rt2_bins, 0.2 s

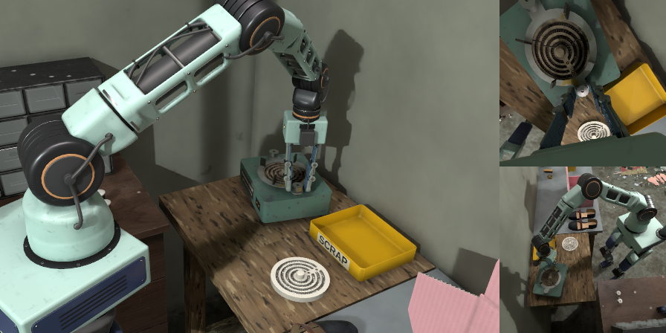R 623 -45 112, 0 0 -100, 68 -73 0, 35. Base. Camera -310 -622 792, 68 53 -51, 64 -77 5

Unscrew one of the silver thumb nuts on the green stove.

0 128 128 128 128 130 36 189 128 128 128
